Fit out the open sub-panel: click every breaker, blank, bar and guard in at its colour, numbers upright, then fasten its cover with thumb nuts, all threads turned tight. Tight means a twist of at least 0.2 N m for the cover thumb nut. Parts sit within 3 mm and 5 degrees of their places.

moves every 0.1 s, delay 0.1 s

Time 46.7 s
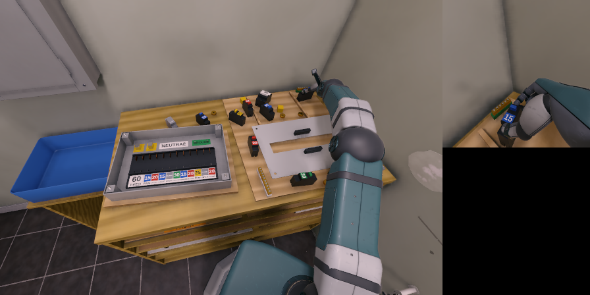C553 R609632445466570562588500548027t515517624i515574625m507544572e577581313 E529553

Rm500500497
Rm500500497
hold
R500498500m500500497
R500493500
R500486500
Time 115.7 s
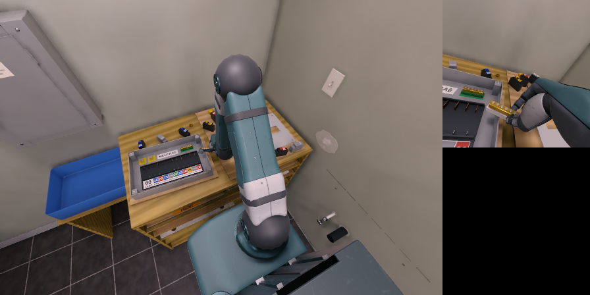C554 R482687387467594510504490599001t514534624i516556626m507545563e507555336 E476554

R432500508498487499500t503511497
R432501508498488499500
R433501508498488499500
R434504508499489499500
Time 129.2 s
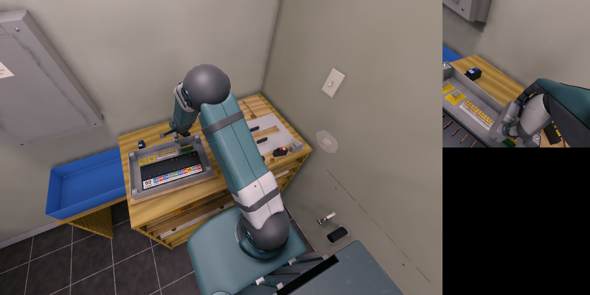C554 R440678398485599495462499593026t513518624i515574625m507545563e492557331 E476554

R544522468499504499500
R529522479499503499500
R513519490t500511498i502490499
R505512497
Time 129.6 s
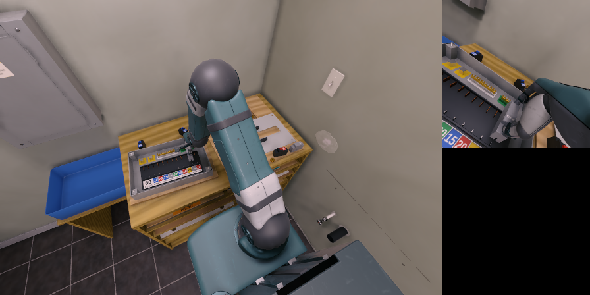C554 R457686385485599495468500595026t513518624i515574625m507545563e497554330 E476554

hold
hold
hold
R500503501499503502500
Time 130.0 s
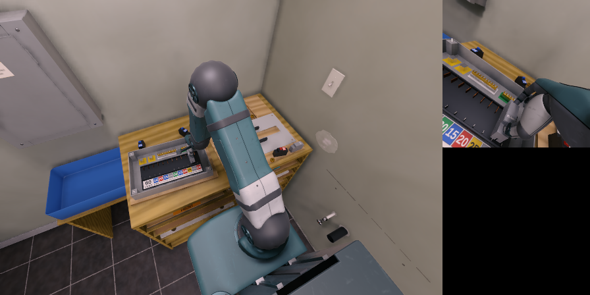C554 R459689384485599494468501595026t512519624i516575626m507545563e496556332 E476554

R501508501498505503500
R502511501
R501512500
R500508500
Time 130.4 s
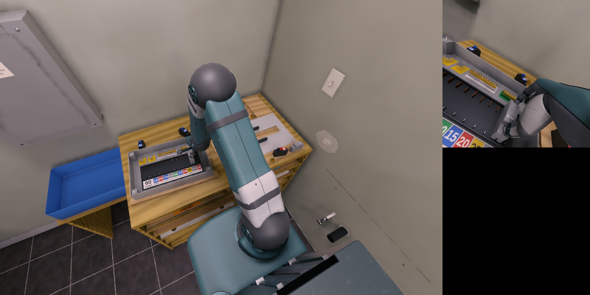C554 R459692384483598493472502596026t512519624i516575626m507545563e496558334 E476554

hold
hold
R500505500
R499508499
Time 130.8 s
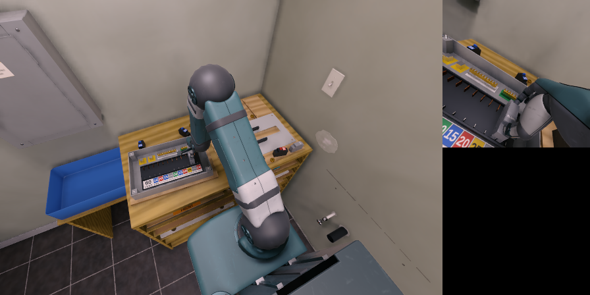C554 R459693384483598493472501596026t512519624i516575626m507545563e495559335 E476554

R499510499
R500511499
R500510500
R500507499t503512499
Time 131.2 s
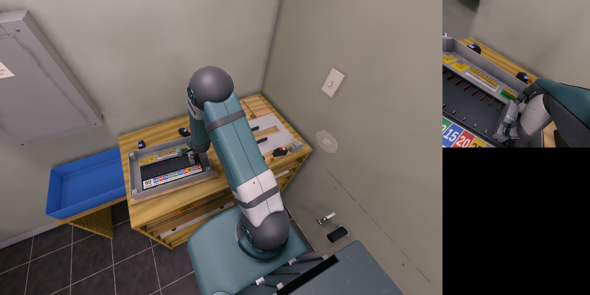C554 R459695385482598494472501596026t512518624i516574625m507545563e494561336 E476554

R500504499
R500501499
hold
hold
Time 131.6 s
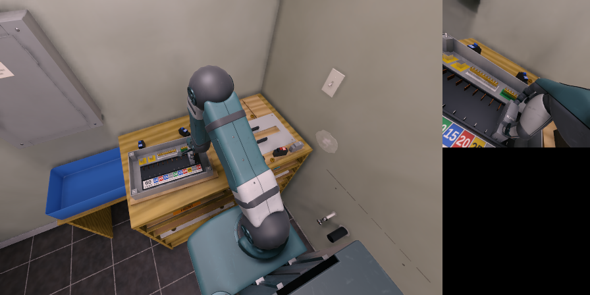C554 R459695384483598494472501596026t513518624i516574625m507545563e494560336 E476554

R500501500
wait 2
R500503500
R500505500
R500508500
R500511500
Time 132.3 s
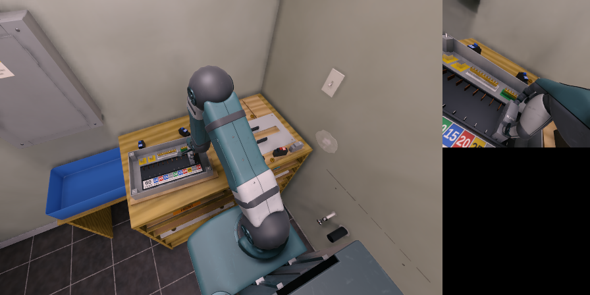C554 R459695385482598494472501596026t513518624i516574625m507545563e494560336 E476554

hold
hold
R500507499
R501503499
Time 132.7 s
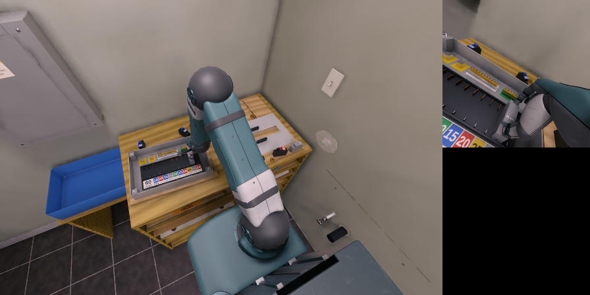C554 R458695385482598494472501596027t513517624i517573625m507545563e494561336 E476554

R501501499
hold
R500501500
R500501500
hold
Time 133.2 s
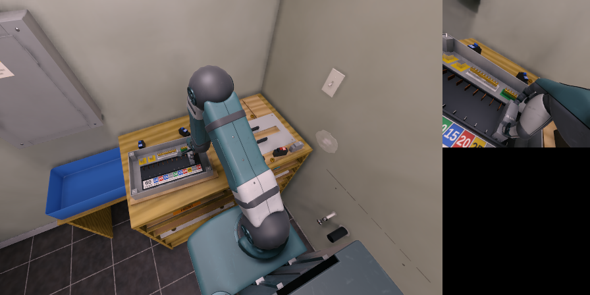C554 R459695384483598494472501596026t513518624i517574625m507545563e494560336 E476554

hold
Rt501506499i500495499
Rt501500500i500499500
Rt500498500i500502500
Rt500496500i500504500
Rt501494500i500507500m500499503
Ri499508500m500500506
Rt502497500i499508500m500500506
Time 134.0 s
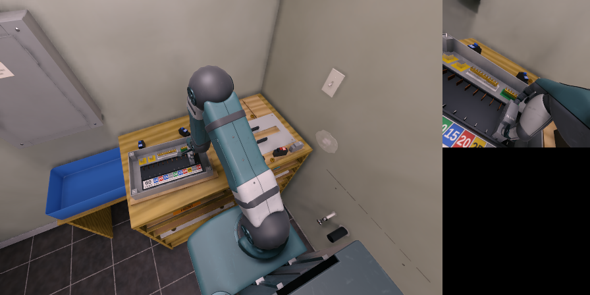C554 R459695384483598493472501596031t513514624i517577625m507544564e494560336 E476554

Rt501500500i498506500m500500506
Ri498505500m500499505
Rm500499504
Rm500500503
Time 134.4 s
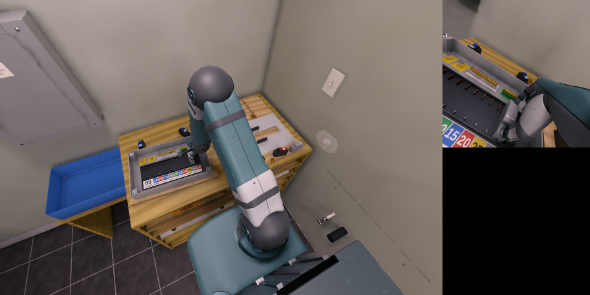C554 R459695384483598494472501596037t515512624i515584625m507544572e494560336 E476554

Ri500498500
Rt500504500i501497500
R500496500t500507500i501493500m500500498
R500490500m500500497
R509487505501500499500t500497500i501500500m500500501
